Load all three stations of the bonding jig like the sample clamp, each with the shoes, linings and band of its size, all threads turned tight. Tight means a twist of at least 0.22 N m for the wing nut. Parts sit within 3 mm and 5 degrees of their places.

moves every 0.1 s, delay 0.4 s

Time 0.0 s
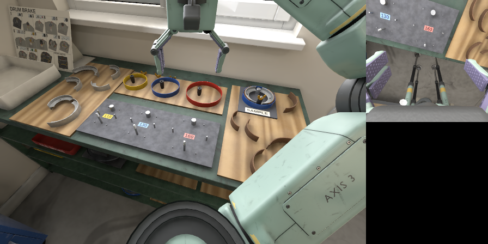C548 R505549335500600500600500496120e568531288

hold
B500501500
B501504499
B502508497
B504511496
B505515495
B506519494
B507523493
B508526492
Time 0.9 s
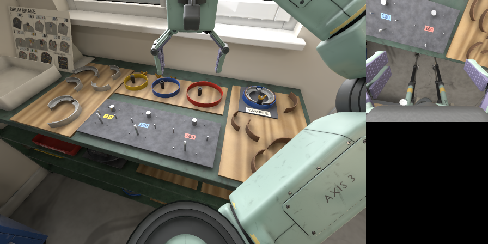C548 R505549335500600500600500496120e568531288

B509528491
B510531489
B511534489
B511537488
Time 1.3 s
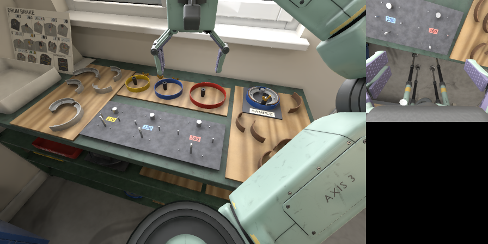C548 R505549335500600500600500496120e567531288

B512539487
B513541486
B513542487
B514544486
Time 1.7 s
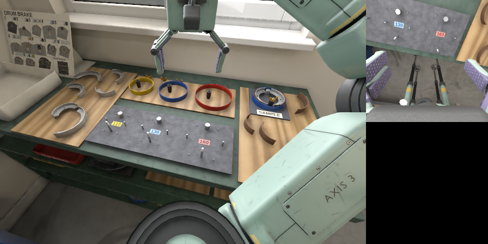C548 R505549335500600500600500496120e568531288

B514544486
B514544485
B514546485
B514546485
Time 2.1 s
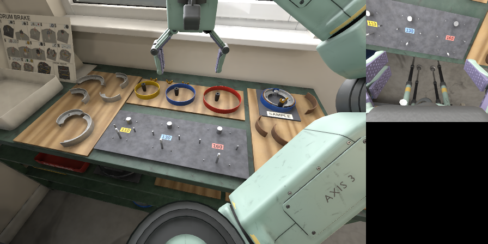C548 R505549335500600500600500496120e566531288

B514545485
B514543486
B514544486
B513542486
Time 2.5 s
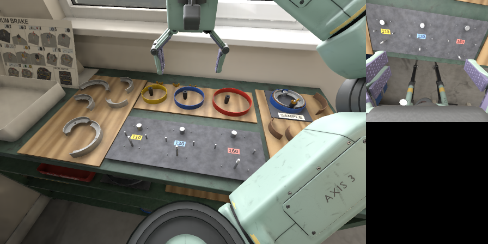C548 R505549335500600500600500496120e568531288

B513541487
B512538488
B511536488
B510533489
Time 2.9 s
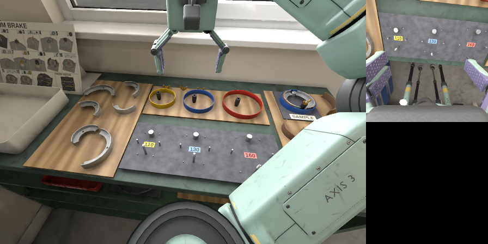C548 R505549335500600500600500496120e567531288

B510530490
B509528491
B508525492
B506521493
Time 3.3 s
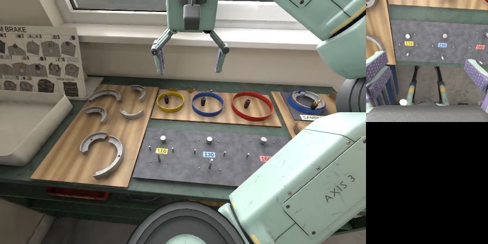C548 R505549335500600500600500496120e569531287

B505518494
B504514496
B503510497
B502506498
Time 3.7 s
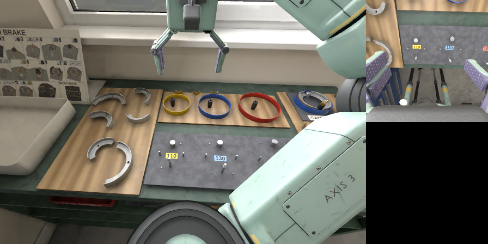C548 R505549335500600500600500496120e568531288

hold
hold
hold
R486509498500503500460
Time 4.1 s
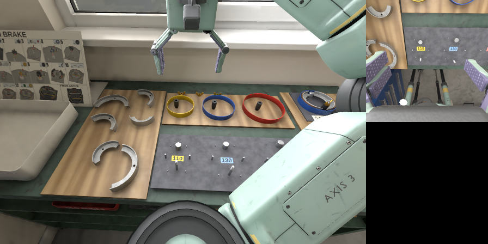C548 R505549335500600500600500496120e568531288

R471519496500507500460
R457528494500510500460
R450532493500512500460e484499523
R446535492500513500460e480511537
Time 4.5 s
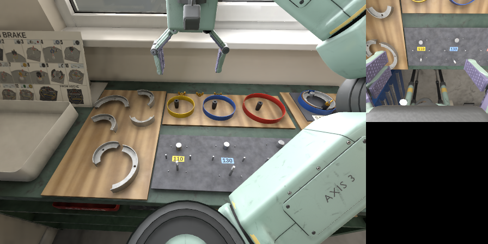C548 R505549335500600500600500496120e568531288

R446536492500513500460e475513540
R444537491500513501460e470514541
R444535491500513501460e466514541
R444536492500513501500e462515540
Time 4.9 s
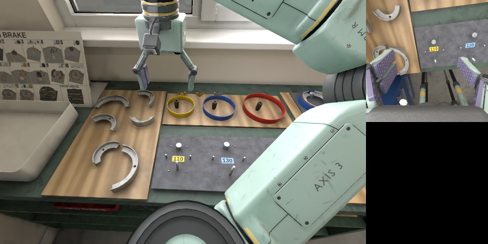C548 R486561333501600500598499480094e561530298

R445536492500513501500e458519539
R444536491501513501500e454517535
R446536492501512501500e452522532
R456536494500510501500e460522525
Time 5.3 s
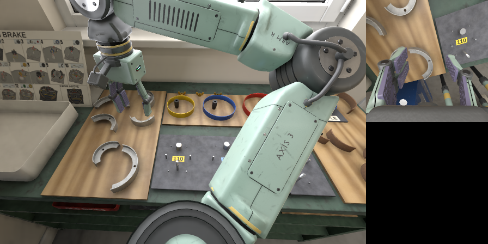C548 R465574329501600500593499463062e551534311

R468536496500508501500
R481533498
R492530499500502501500
R498518500
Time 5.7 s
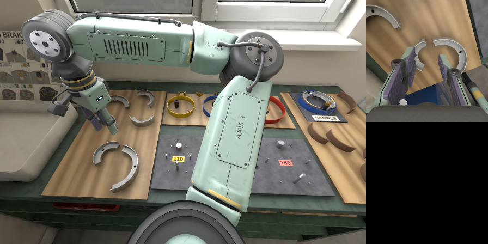C548 R440592326501600500584499445040e527544328

hold
hold
hold
R500508498
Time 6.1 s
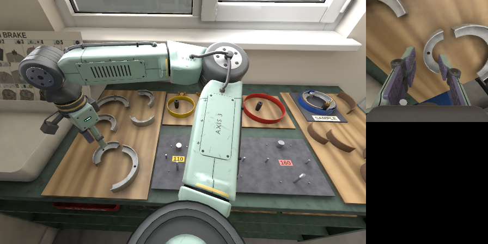C548 R433604325501600500580499440040e522548331

R500516496
R500519497
R500518499501500500460
R501511500
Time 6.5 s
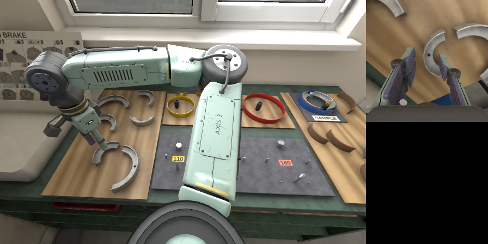C548 R433606325500600499580500440040e523549331

hold
R500500500
hold
hold
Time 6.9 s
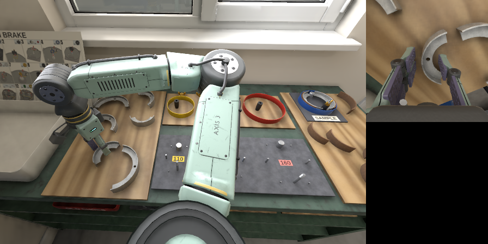C548 R433614323500600500580500440037e522553333

hold
hold
R500498500
R500491500e501494498
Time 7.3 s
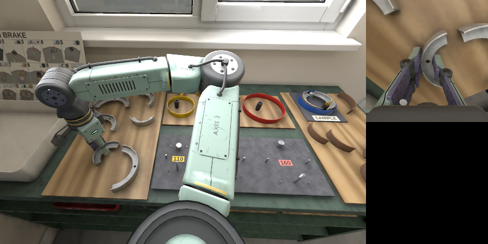C548 R433614324500600500580500440020e523553333

R500480500e501488496
R502464500e502483494
R506454499499498500500e505481492
R520459497499493500500
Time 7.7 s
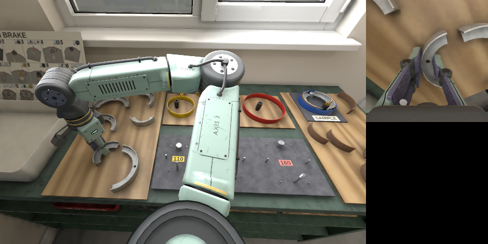C548 R433613323500600500580500440019e523552332

R536473495500488500500
R551486494500484500500
R559496492500481499500
R562501492499479499500e557517474
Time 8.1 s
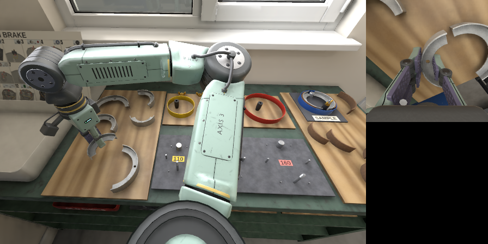C548 R435598323499600500581500442019e526545329

R564501492499479499500e559507462
R563502492499480499500e560500452
R558506492500481499500e553501449
R544517494500486499500e540506458
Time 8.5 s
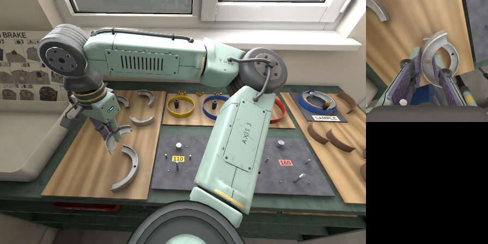C548 R456592320499600501593501463019e548551321

R526526496499492499500e523512476
R514530498
R506527499
R502516500
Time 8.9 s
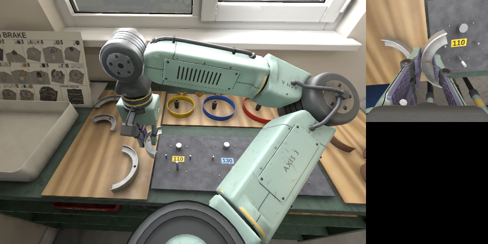C548 R481594317499600501600501490019e570552301

R500505500
hold
hold
hold
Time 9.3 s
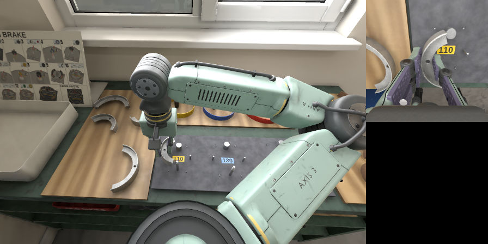C548 R487605316500600499600500495019e574558298

R501502500
R501504501
R501506501500501500500
R500506500
R500505500501501500500
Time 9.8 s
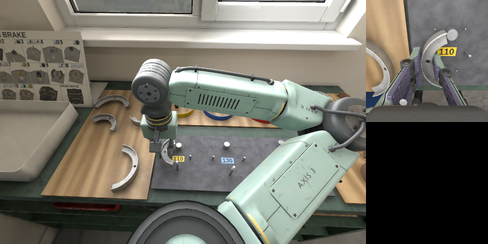C548 R487606316500600500600500495019e574558298

R500505500
R500505501500501500500
R500505500
R500505500
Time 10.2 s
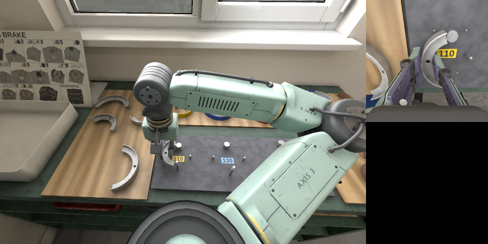C548 R487608316500600500600500494019e575559298

R500505500
R500505500
R500505500
hold
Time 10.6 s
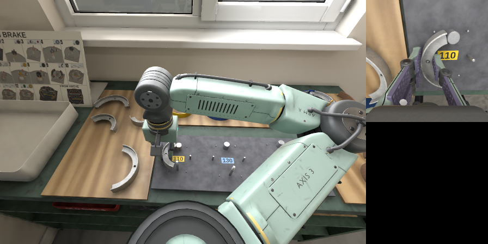C548 R487611317500600500600500493019e575560298

hold
R500501500500500500510
hold
hold
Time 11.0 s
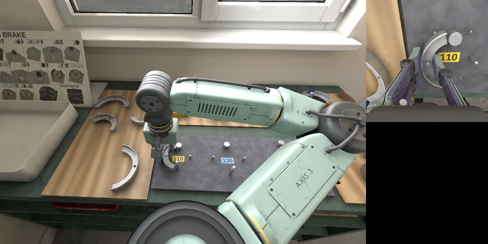C548 R487612317500600500600500493019e575561299

hold
hold
hold
R500498500
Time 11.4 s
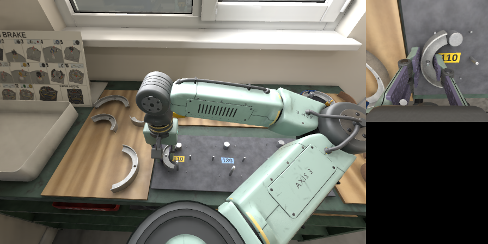C548 R487613317500600500600500493028e575561298

R500488500
R500477500
R499467501500498500500
R497464505500494500511e493483503
R490472515500482500500e487484511
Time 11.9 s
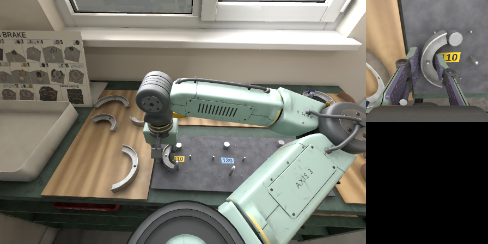C548 R487611317500600500600500493029e575560298

R482483525499468500500e480486520
R476493534499457500500e472497531
R472498539500451500500e470496531
R471500540501450500500e469500530
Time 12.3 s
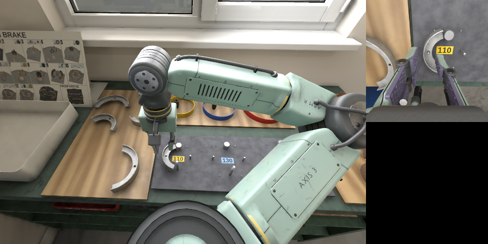C548 R485597319500600501600500505035e572554300

R471500540501449500500e469498527
R471501540501449500500e469499525
R473502538501451501500e469505524
R477509532501458501500e474513521
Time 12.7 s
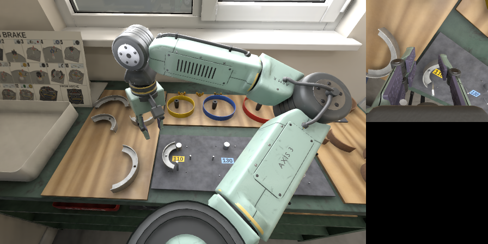C548 R474595335500600499575500566040e560552313

R483518525501469500500
R490523514501483500500
R496524506501492501500
R499516501
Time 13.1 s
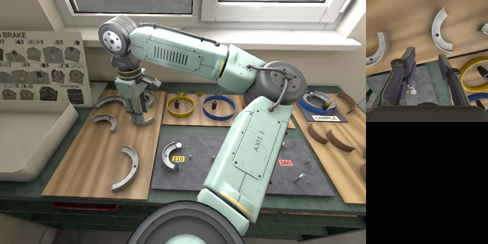C548 R463597350500600499515501599040e547555323

hold
hold
hold
R500509501
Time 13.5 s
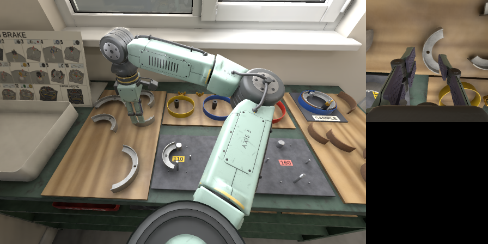C548 R460605354500600499498501600040e544560326

R500517501
R500520501
R500517500500500499460e502505500
R500510500
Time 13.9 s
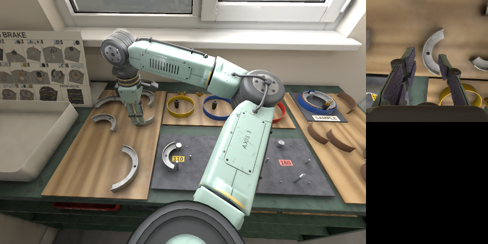C548 R460607354500600500499500600040e545562326

R500504500
hold
hold
hold
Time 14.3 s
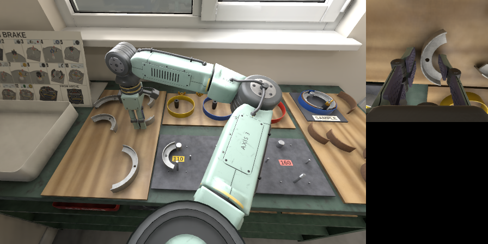C548 R460613354500600500499500600036e545564326

hold
hold
R500498500
R500490500
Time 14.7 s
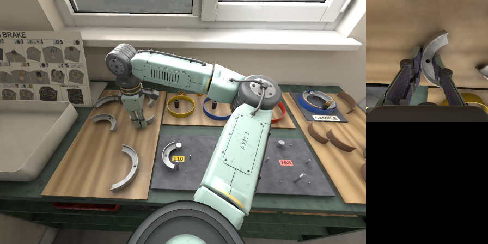C548 R460614354500600500499500600020e545564326

R500479500
R501464499500499500500e500479496
R505453496500496500500e501462490
R516459487500486500500e514468483
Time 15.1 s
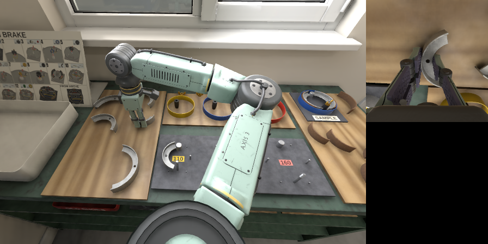C548 R460613354500600500499500600019e545564326

R528473477500474500500e526489480
R540487469500465500500e538497472
R547496464499459500500e545500464
R549500461499456499500e546499457
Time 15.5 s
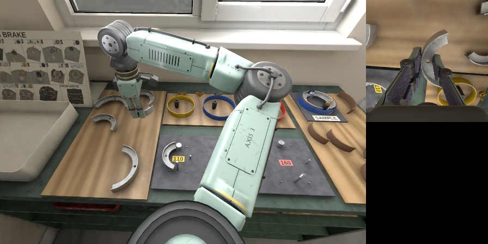C548 R462597353500600500494500600019e545555324

R550501460499455499500e545497449
R549501460499456499500e542496443
R549502461499457499500e539501440
R544506464499460499500e533509444
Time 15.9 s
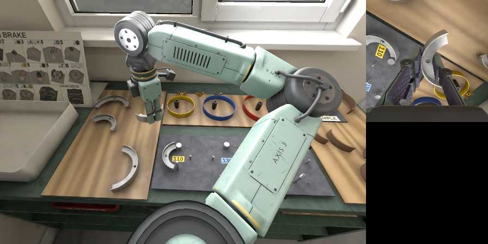C548 R482592337500600501437499578019e565551307

R538511469498465500500e526511447
R523521480499477500500e516513465
R509530490499488500500e509517486
R501532497e504516499
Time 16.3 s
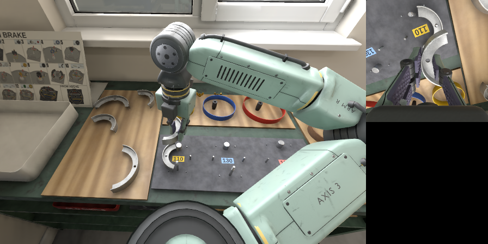C548 R501593321500600501404499527019e581552283

R499528499e502514502
R499516499e501508501
hold
R500500500
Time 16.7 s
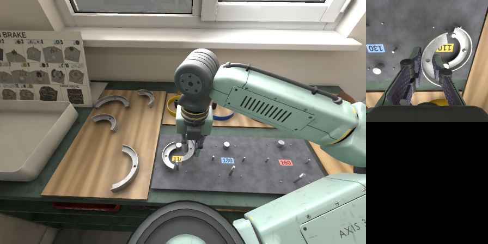C548 R507604315500600500400500505019e586559274

hold
hold
R500502500500499500500
R500503500
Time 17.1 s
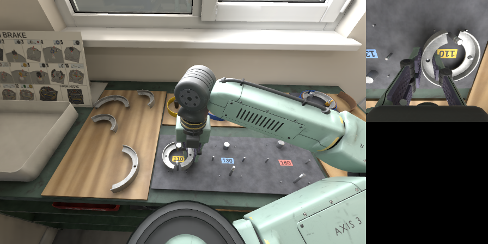C548 R507608315500600500400500505019e587561274

R500504501
R500504501
R500505500
R500505500
R500505500
R500504500
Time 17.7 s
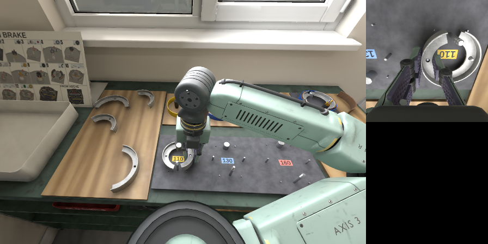C548 R507609315500600500400500504019e587562274

hold
R500501500
hold
hold
